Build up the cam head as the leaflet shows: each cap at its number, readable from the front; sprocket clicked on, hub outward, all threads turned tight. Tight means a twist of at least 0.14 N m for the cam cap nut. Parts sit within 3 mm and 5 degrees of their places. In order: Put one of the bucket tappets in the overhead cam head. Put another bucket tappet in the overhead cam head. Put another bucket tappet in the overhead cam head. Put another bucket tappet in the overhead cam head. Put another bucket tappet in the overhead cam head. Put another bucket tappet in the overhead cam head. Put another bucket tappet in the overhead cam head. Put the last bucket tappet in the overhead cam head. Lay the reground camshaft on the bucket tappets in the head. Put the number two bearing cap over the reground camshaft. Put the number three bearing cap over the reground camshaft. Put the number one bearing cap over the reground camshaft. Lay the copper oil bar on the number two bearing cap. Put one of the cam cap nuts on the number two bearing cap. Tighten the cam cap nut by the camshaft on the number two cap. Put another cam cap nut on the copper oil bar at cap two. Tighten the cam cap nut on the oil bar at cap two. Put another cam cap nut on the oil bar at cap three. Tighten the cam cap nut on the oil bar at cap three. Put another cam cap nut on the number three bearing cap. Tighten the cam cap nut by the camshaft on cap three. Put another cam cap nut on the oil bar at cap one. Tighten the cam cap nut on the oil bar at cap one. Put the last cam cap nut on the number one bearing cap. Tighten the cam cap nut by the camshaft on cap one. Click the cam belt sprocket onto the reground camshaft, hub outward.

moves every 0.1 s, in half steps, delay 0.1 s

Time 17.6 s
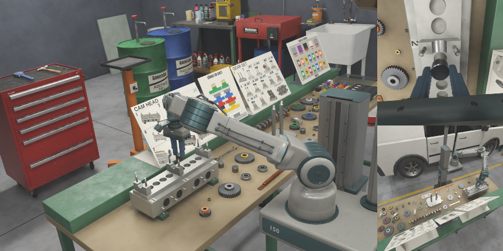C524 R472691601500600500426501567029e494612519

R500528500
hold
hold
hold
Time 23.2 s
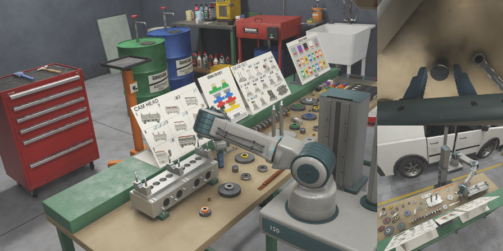C524 R516724644500600500490500599043e504636563

R500498500500500500460
R500498500500500500471
hold
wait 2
R500470500e499488494
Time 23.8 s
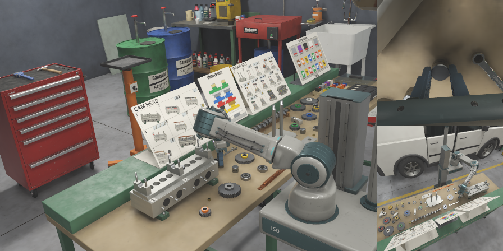C524 R516724644500600500490500599029e504636563

R500438498e499472490
R498402496e502452484
R496382496e506440481
R491368491500498500500e509432477
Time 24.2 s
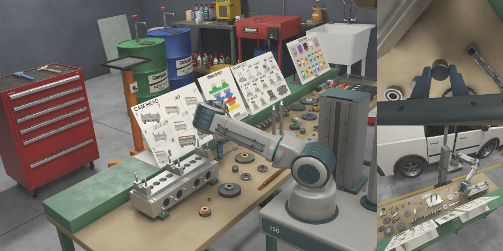C524 R516706644500600500490500599029e504627559

R484368482500494500500e507432471
R469378471500490500500e502438460
R458398457500488500500e495448451
R444430444498484500500
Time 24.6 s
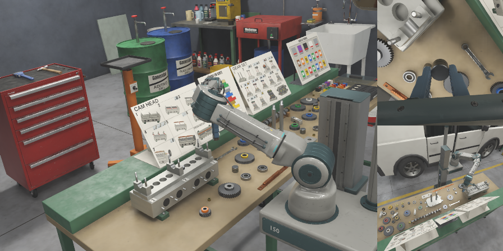C524 R510681638500600501484499599029e505614551

R433458432498480500500
R414480416500476500500
R400492403500472500500e470486406
R398498399500470498500e472494408
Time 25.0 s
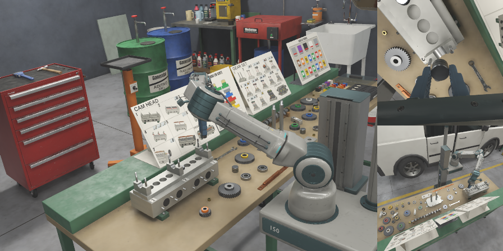C524 R493675621500600500467500594029e500608534

R404500405500472498500e479496417
R407500408500472500500e486494424
R407498408498472502500e489496430
R407498408498474502500e491500435
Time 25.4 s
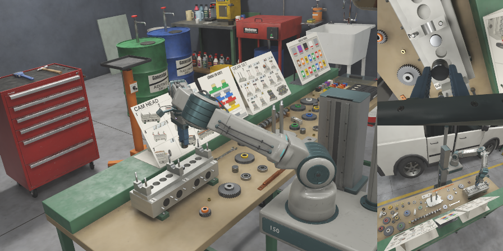C524 R473675602500600500448500586029e497607518

R407500410500474500500
R409500410500474500500
R413498412500474500500
R431498430500480502500
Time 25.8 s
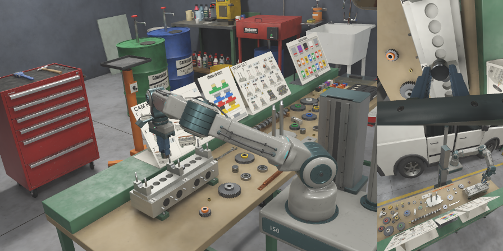C524 R454675583500600500433500575029e496608506

R451500450500486500500e496510477
R475500475498492500500e495512489
Re496508498
hold
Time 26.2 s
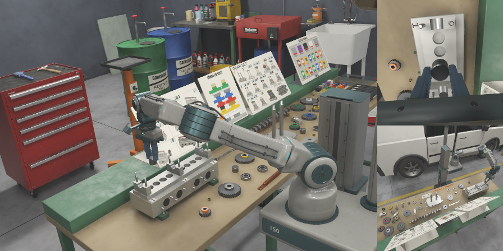C524 R447675576500600500428501570029e495610503

hold
hold
hold
R502520500
R502546498
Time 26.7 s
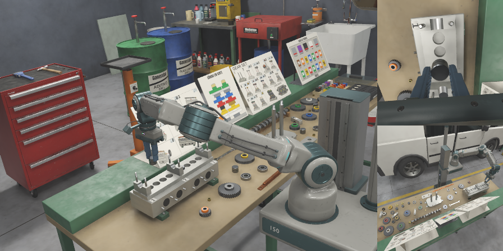C524 R448675576500600500428500570029e495610503

R500574496
R500586498
R500580500
R500560500
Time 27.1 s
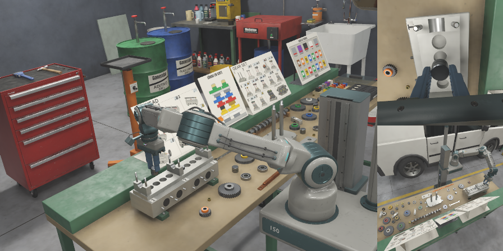C524 R448691576500600499428501570029e492616503

R500538498
R500522498e494514495
Re496510496
R500502500
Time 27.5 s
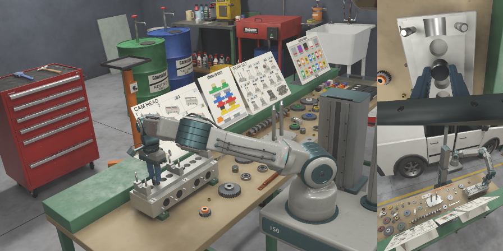C524 R448698576500600500428501570029e491619502

hold
hold
R500514500
R500526500
R500522500
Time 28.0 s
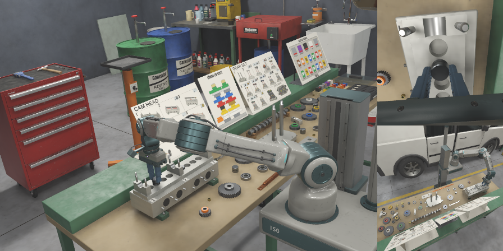C524 R448700576500600500428501570029e490620502

hold
hold
R500502500500500500514
R500500500
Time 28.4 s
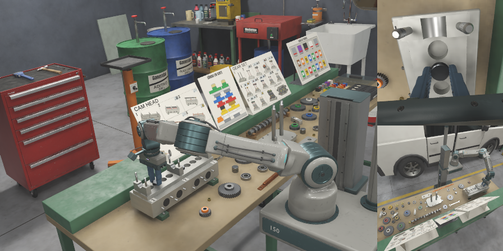C524 R448702576500600500428500570029e490620502

hold
hold
hold
hold
R500466500
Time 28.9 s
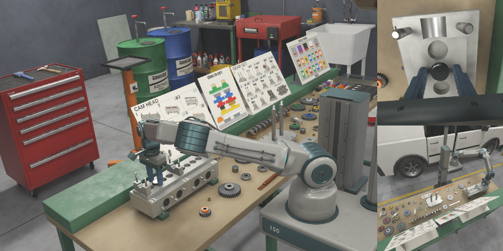C524 R448702576500600500428500570043e490620502

R502432500
R510402505e519456496
R523398514e520456500
R554426536
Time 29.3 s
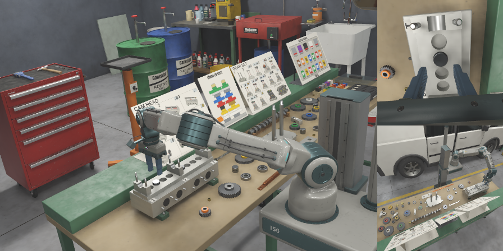C524 R450684577500600500428500570043e494612502

R590464558
R611490572
R616498577e514478540
R618500577
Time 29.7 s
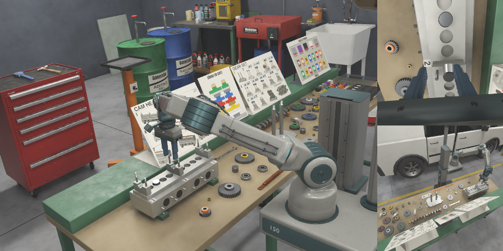C524 R471680591500600500428500570043e497605509

R618500577
R618500577502502500500e518482560
R619500575e517488564
R619500575e521490571
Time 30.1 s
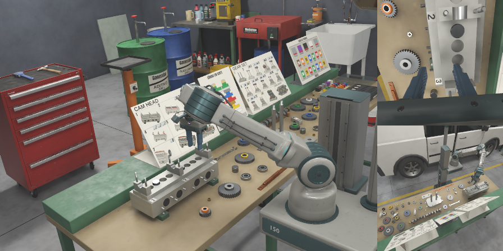C524 R495680607500600500429500570043e501601521

R618502577e526494579
R611520572e523504581
R598542563e518516578
R579574551e508534575
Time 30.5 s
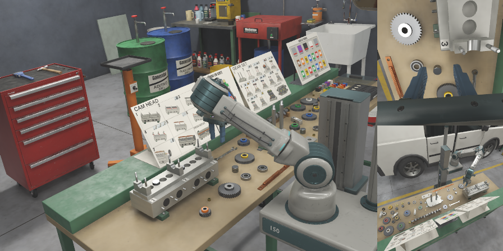C524 R518684622500600500429500570043e506602538

R566602543e502548573
R554620536e501558568
R547624531e503562567
R530604519e501556548
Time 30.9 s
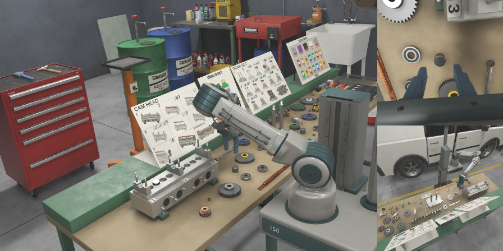C524 R530707630500600500429500570043e506613553

R513576507e499540530
R502540500e497522512
hold
hold
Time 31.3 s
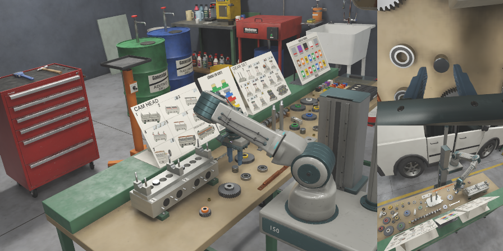C524 R532718631500600500429500570043e506619557

hold
hold
R498514502
R498528504
R498532504
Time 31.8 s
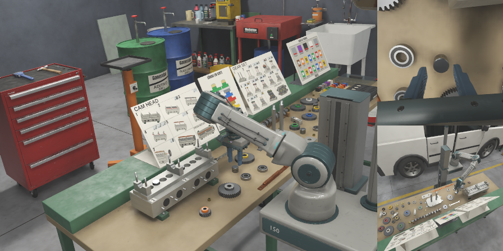C524 R532719631500600500429500570043e506620558

R500526502
hold
hold
R500500500
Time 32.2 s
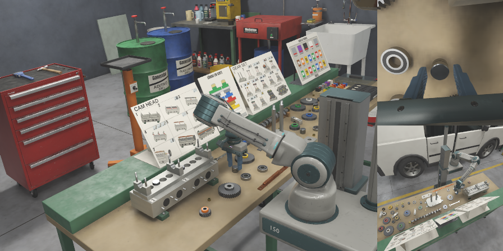C524 R532724631500600500429500570043e506622559

R500500500500500500460
R500500500500500500460
R500500500500500500471
hold
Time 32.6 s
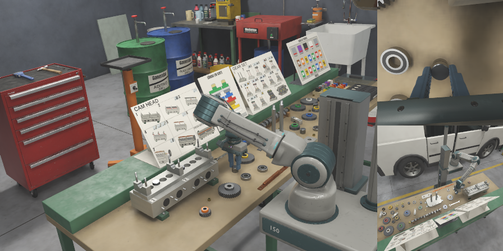C524 R532724631500600500429500570029e506622559

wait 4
R500470500
R498438498
R490410483e498448460
R478400463e493442439
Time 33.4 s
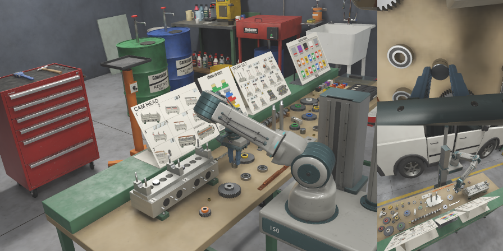C524 R531713630500600501429500570029e506616555

R460400441e489436418
R450408426e488438404
R439424417e487448398
R431438414e489458396
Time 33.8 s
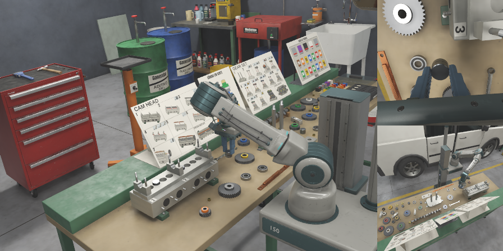C524 R521694616500600501429499570029e504603536

R421450413e489470396
R413458412e493478399
R407462416e494486405
R402464421e497492415
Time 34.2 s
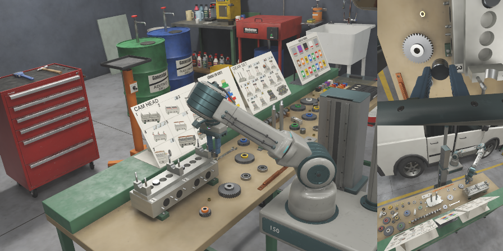C524 R504685598500600501429500570029e502598514

R397464429e498498425
R394464434e499504437
R390466438e495512449
R388472442e490518461
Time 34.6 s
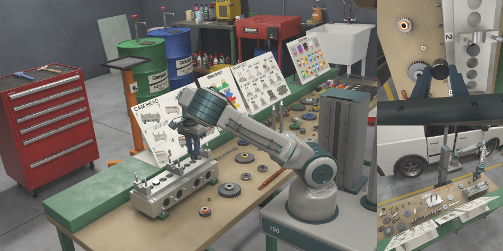C524 R482677584500600501429500570029e502599500

R383484447e485526474
R380494453e479532488
R383500461
R389500468
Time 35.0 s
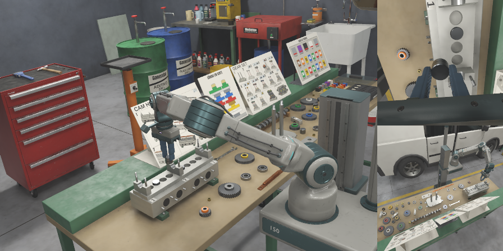C524 R457675574500600501429500570029e498605497

R406500476
R429500482
R461500492
hold
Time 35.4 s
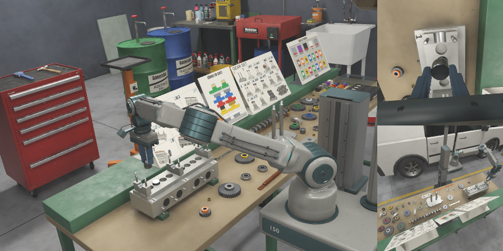C524 R442675570500600501429500570029e495610500

hold
hold
R500534498
R502570498e483534494
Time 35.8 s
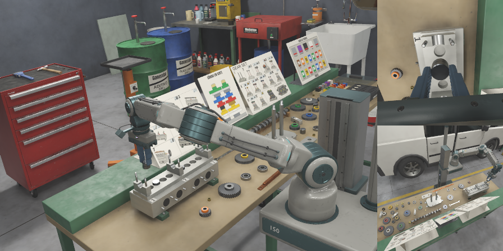C524 R442677570499600500429499570029e495611500

R502598498498500498500e479548494
R500598500e480548498
R500574502
R502542500
